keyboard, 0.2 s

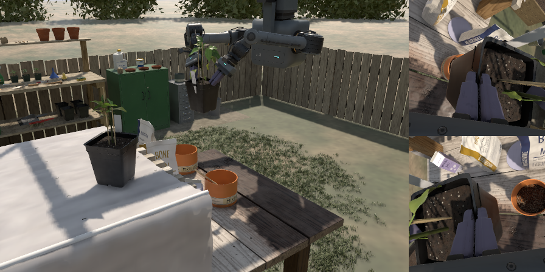R -60 394 1846, -8 79 -60, -64 42 64, 6. L 40 393 1747, -65 76 -3, -61 -49 62, 7. Base. Camera 1839, 0 36 93, 100 0 0

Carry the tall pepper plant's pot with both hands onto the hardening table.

R> x6 L> x7 B 4 -1 0.0
